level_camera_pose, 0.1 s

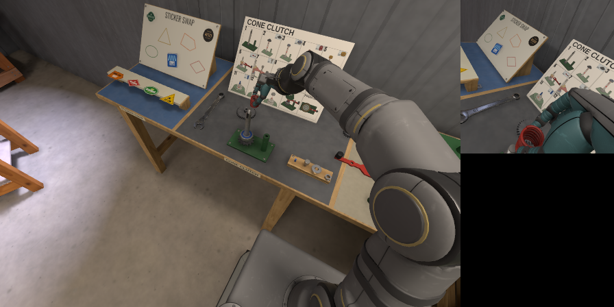R 75 419 476, -42 91 0, 1 0 100, 13, tips 13 21 104, 13 56 105, 6 38 53. Base. Camera 1459, 0 83 55, 100 0 0
R519605369458591500501500600013t500500500i500500500m500500500 B500500500

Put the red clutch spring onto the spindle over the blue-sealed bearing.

R515605368457590500501500600000t501511497i501490497
